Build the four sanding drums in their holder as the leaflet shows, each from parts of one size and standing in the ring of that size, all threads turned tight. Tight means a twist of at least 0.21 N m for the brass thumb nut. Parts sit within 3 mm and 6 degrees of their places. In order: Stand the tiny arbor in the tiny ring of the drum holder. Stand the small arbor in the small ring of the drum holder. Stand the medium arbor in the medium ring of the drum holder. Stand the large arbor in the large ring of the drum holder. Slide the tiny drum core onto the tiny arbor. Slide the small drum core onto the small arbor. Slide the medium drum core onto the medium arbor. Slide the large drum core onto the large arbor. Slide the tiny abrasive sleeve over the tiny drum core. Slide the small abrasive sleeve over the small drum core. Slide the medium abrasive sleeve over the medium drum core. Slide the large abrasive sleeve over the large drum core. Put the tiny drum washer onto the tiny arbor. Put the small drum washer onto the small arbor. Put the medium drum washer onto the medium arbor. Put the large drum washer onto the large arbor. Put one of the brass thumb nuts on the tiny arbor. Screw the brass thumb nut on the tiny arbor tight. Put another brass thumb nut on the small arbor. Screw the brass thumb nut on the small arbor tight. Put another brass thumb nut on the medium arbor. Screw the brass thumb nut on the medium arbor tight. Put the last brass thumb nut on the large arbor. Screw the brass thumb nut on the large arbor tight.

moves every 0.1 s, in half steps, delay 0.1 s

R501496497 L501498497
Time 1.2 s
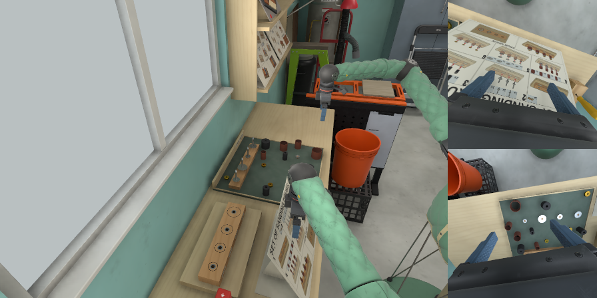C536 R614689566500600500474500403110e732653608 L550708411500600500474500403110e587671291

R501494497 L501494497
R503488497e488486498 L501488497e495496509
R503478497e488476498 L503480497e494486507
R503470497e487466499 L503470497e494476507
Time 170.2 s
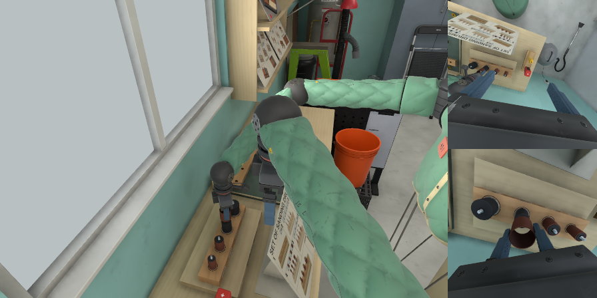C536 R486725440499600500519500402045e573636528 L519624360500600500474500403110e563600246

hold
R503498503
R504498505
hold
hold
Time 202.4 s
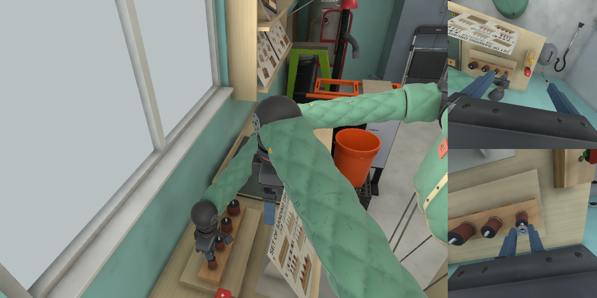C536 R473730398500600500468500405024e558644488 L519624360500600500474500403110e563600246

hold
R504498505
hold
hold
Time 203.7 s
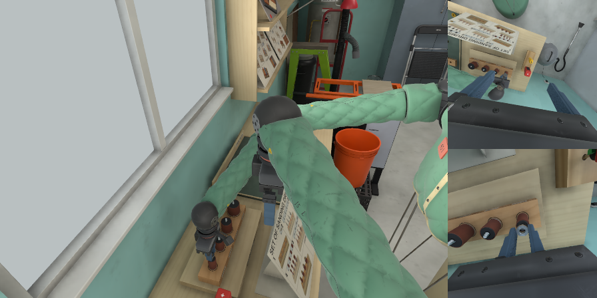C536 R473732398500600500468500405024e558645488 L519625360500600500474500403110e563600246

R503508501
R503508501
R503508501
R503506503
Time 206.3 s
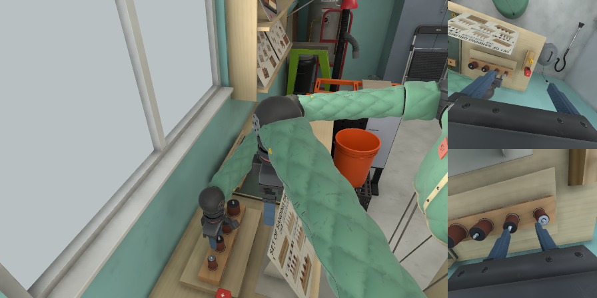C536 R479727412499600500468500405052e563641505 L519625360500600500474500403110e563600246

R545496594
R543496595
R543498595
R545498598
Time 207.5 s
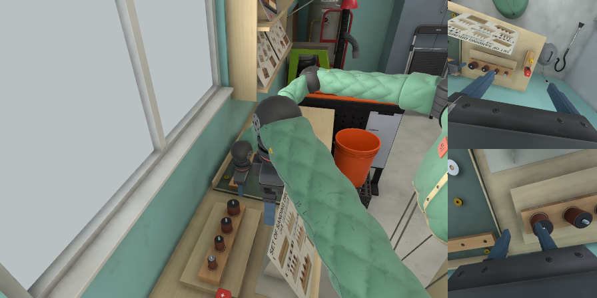C536 R507726476500600500468500405052e597635558 L519624360500600500474500403110e563601246

R560512587e563504549
R566516582500498500500e564502546
R570520576e567510543
R573524568e564512538
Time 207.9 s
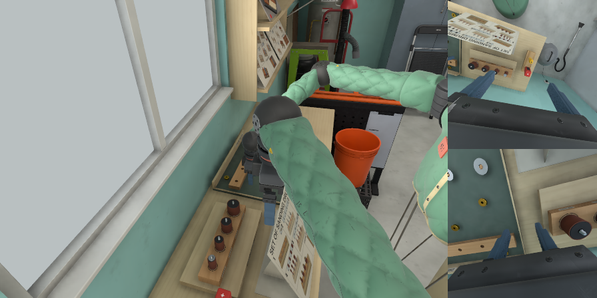C536 R520729495500600500469500405052e614634571 L519625360500600500474500403110e563601246

R579532562e563510534
R580536555
R582540547
R586544543
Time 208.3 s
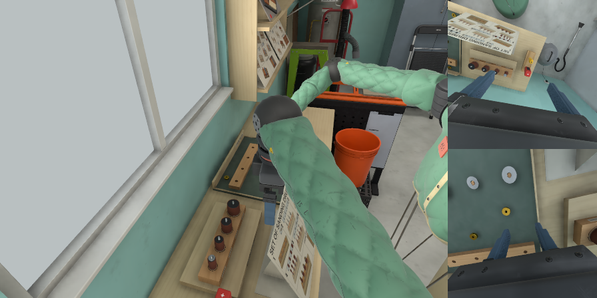C536 R536736509499600500469500405052e631635581 L519624360500600500474500403110e563601245

R587544539
R587544539
R581540535
R575536533
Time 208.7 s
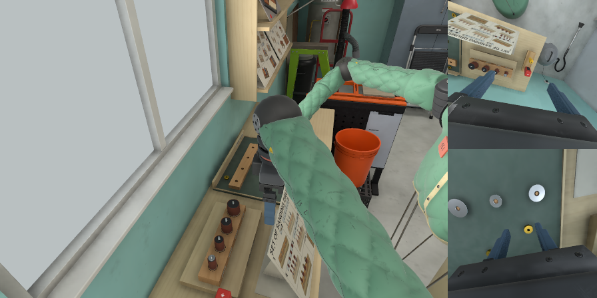C536 R555747518499600500469500405052e647638587 L519624360500600500474500403110e563601246

R562530528e534500509
R551526522e525498507
R534516513e514504503
R526510509
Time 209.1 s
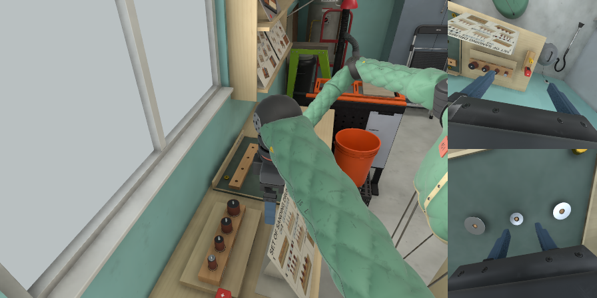C536 R569754524499600500469500405052e658638590 L519624360500600500474500403110e563601246

R513504505
hold
hold
R501496497
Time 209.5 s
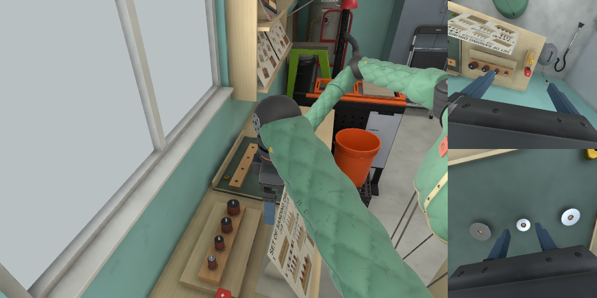C536 R572756526500600500469500405052e661638591 L519624360500600500474500403110e563601246

hold
hold
R501498497
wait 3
R501510497
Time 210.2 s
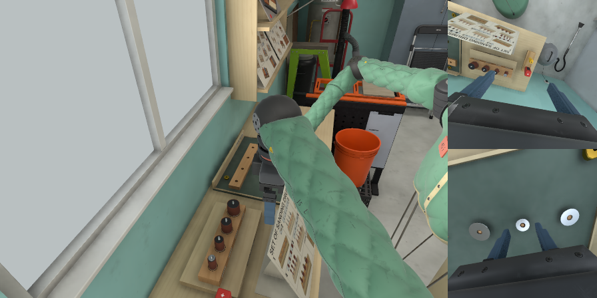C536 R572756525500600500469500405052e661638590 L519624360500600500474500403110e563601246

R501524497
R501528497499502498500
R502524499
R504512498
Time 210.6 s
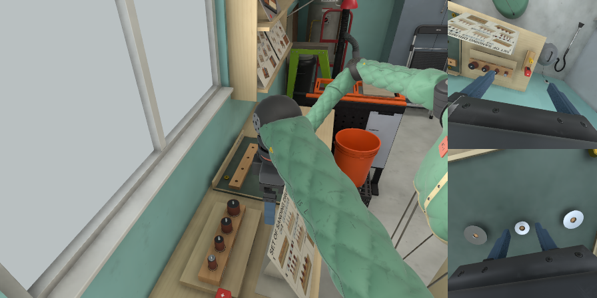C536 R572760525500600500469500405052e659640590 L519624360500600500474500403110e563601246

hold
R502496499
R502498499501500502474
hold
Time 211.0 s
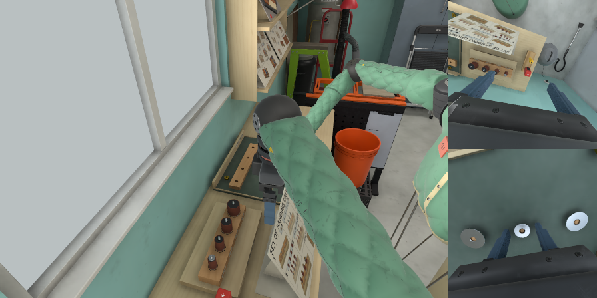C536 R572762525501600500468500405052e659641590 L519624360500600500474500403110e563601246

R502496499500500500500
hold
hold
hold
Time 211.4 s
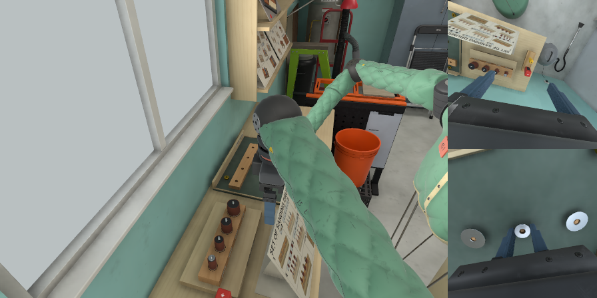C536 R572762525500600500468500405031e659641590 L519624360500600500474500403110e563601246

R502488499500500500492
R501476497
R493462490
R482450479
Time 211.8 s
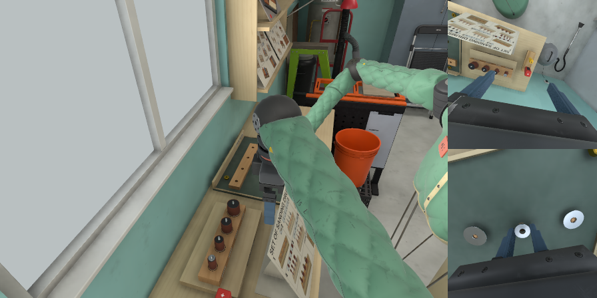C536 R571759525500600500468500405031e660640590 L519624360500600500474500403110e563601246

R469436463
R457424451e445482489
R452422445
R449424442
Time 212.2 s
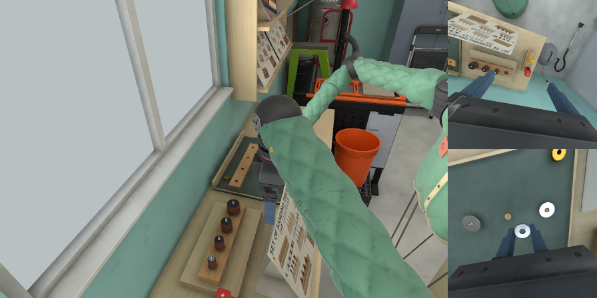C536 R563745516500600500468500405031e654637589 L519624360500600500474500403110e563601246

R444430437
R442438431
R441448430e408492464
R437456425e404492459
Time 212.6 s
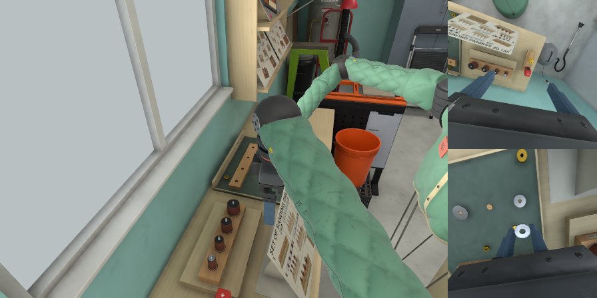C536 R551731502500600500468500405031e640634585 L519624360500600500474500403110e563601246

R434464424e400500450
R435474421e403506446
R435484421e402508440
R434488419
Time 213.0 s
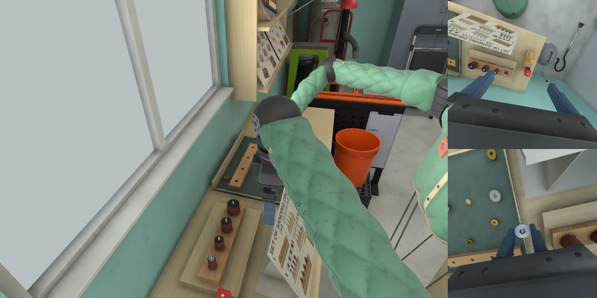C536 R536724485501600500468500405031e620633576 L519625360500600500474500403110e563601246

R432490418
R435496421
R437498420
R434498419
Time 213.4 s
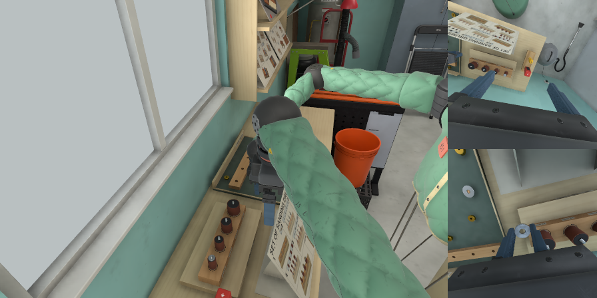C536 R521724467501600500468500405031e602635562 L519625360500600500474500403110e563601246

R432496418e420510417
R435498421
R434496419
R435498421
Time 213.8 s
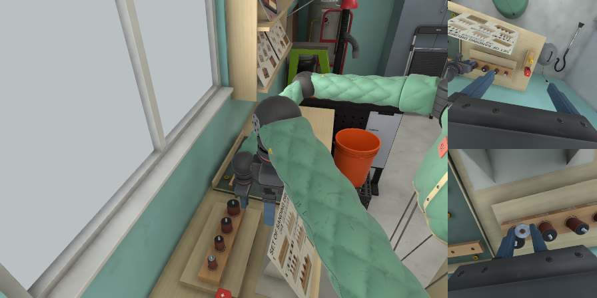C536 R505724449501600500468500405031e585636545 L519625360500600500474500403110e563600246

R434498419
R435500421
R437502425
R445506433
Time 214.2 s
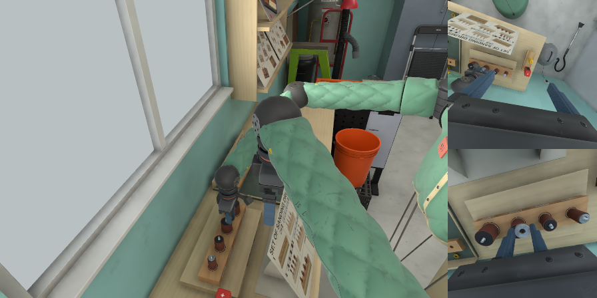C536 R490724431501600500468500405031e572639527 L519625360500600500474500403110e563600246

R453510442
R466514458
R481518476
R491518489
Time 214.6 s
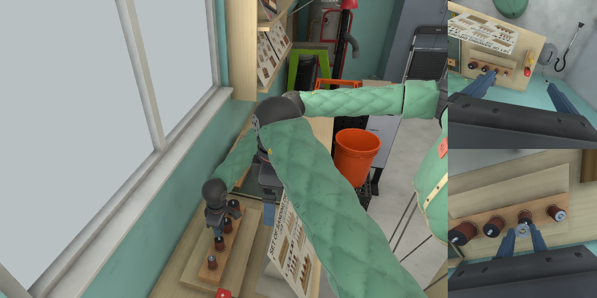C536 R480728419501600500468500405031e565642511 L519625360500600500474500403110e563600246

hold
R503500501
hold
hold
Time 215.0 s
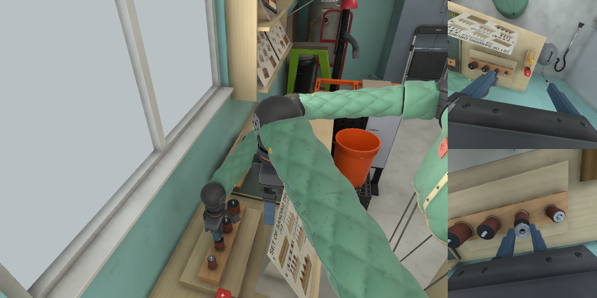C536 R479730418500600500468500405031e564643508 L519624360500600500474500403110e563600246

hold
hold
R503496503
R504496505
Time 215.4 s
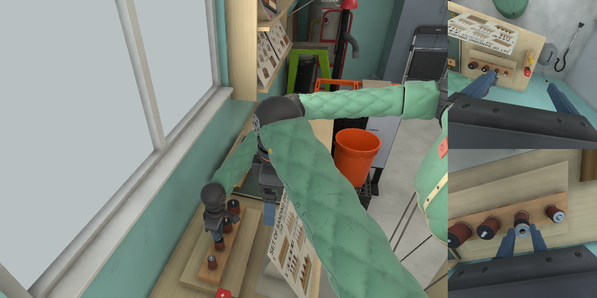C536 R479730418500600500468500405031e564643508 L519625360500600500474500403110e563600246

hold
hold
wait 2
R503498501
R504502500
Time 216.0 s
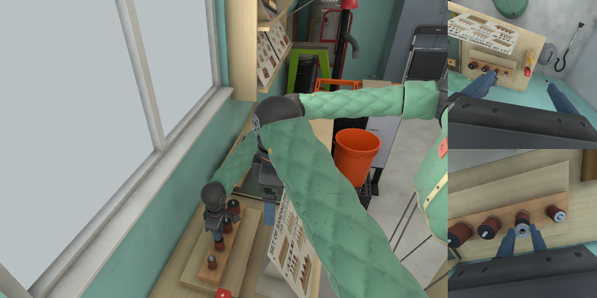C536 R479730418500600500468500405031e564643508 L519624360500600500474500403110e563600246

R504506500
R504506500
R503506501
R503508501
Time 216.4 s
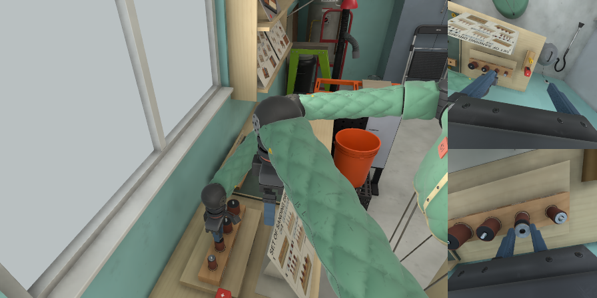C536 R480731418500600500468500405031e564644508 L519625360500600500474500403110e563600246

R503508503
R503508503
R503508501
R503508501
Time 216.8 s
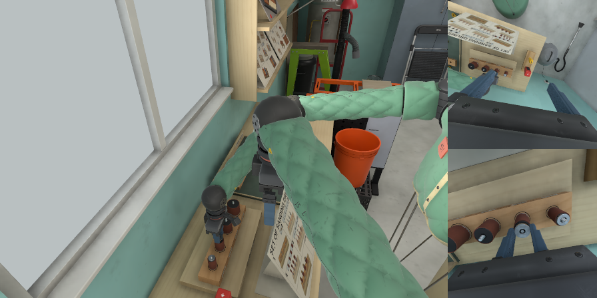C536 R480734418500600500468500405031e564645508 L519625360500600500474500403110e563600246

R503506501
R503504503
hold
hold
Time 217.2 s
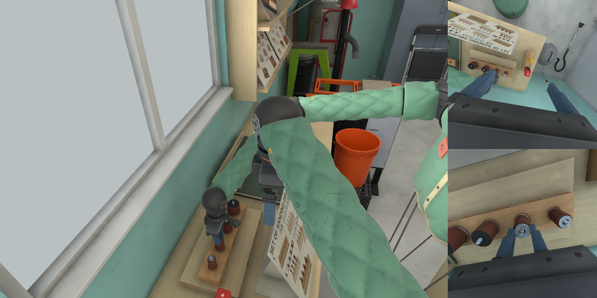C536 R480736418500600500468500405031e564647507 L519625360500600500474500403110e563600246

R503496501
hold
hold
R503496501500500500514
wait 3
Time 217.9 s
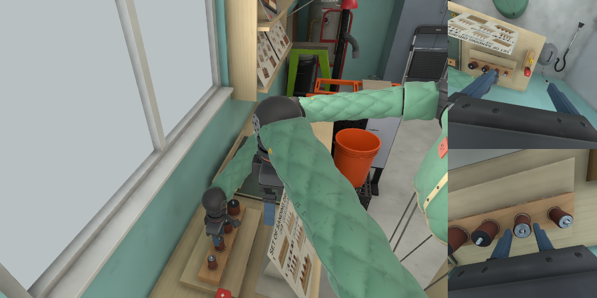C536 R480736418500600500468500405044e564647507 L519625360500600500474500403110e563600246

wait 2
R503490501
R503482501
R503474501
R504468505
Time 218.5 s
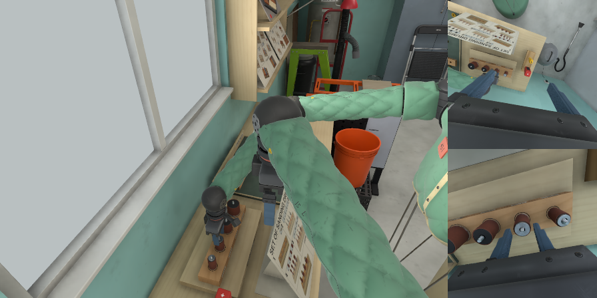C536 R480735418500600500468500405045e564646507 L519625360500600500474500403110e563600246

R516466521
R530468544500500500515
R542476567
R549484583
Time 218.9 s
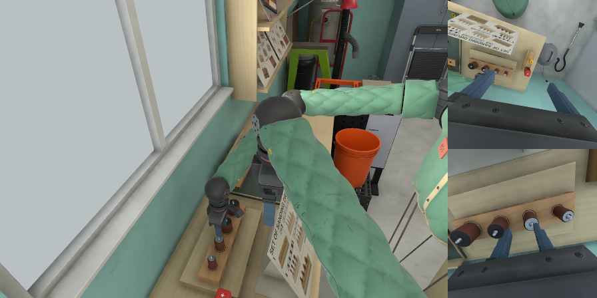C536 R483728424500600500468500405045e566642514 L519625360500600500474500403110e563600246

R554492590
R557494591e543492573
R555496587
R553496588
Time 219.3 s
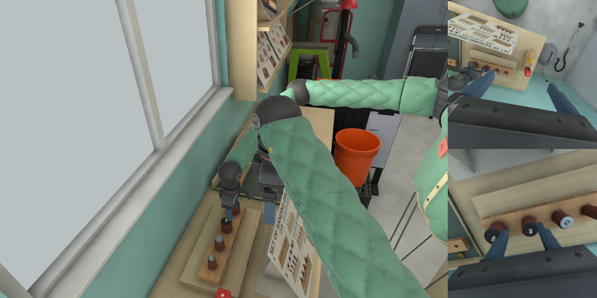C536 R494726442500600500468500405060e576639533 L519624360500600500474500403110e563600246

R554498590
R554498590
R554498590
R557498591
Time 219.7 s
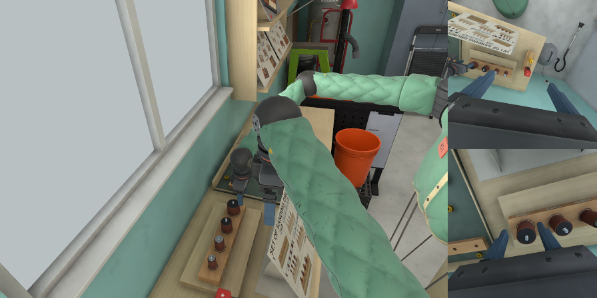C536 R507726463500600500468500405060e589637550 L519624360500600500474500403110e563600246

R557498591
R557498591e563492555
R560500587e564494551
R563504584e567496549
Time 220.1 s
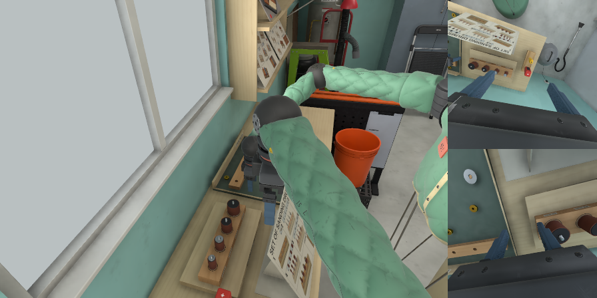C536 R518726483500600500468500405060e605635565 L519624360500600500474500403110e563601246

R570514581
R574520570
R581530556
R585540540
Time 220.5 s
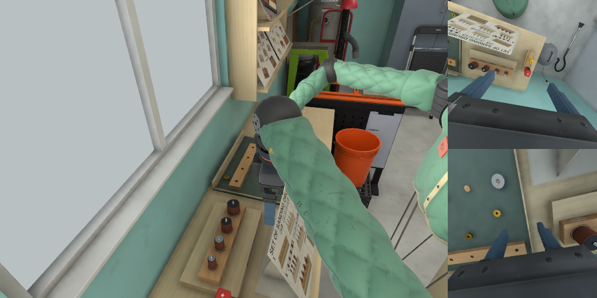C536 R534730499500600500468500405060e623634577 L519624360500600500474500403110e563601245

R584548518
R583556501e533524512
R577558493e522522506
R568558490
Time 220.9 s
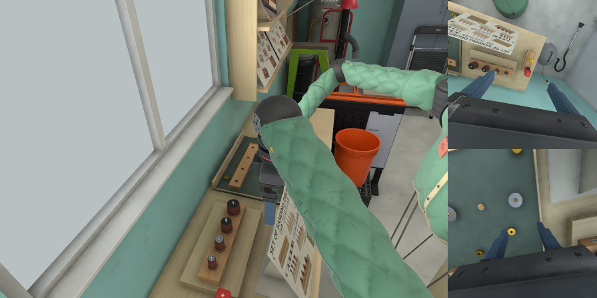C536 R552742502500600500468500405060e636638583 L519624360500600500474500403110e563601246

R551552491
R537546495
R521534498
R513522499
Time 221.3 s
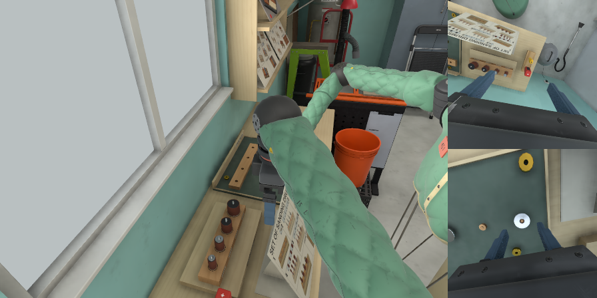C536 R562753501500600500468500405060e640643584 L519624360500600500474500403110e563601246

R506510499
hold
hold
hold
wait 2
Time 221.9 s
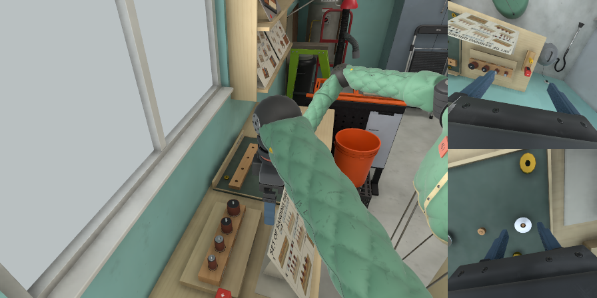C536 R563756501500600500468500405060e640645583 L519624360500600500474500403110e563601246

R500498500
hold
R502498499
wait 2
R502512499
R501526497501498502500
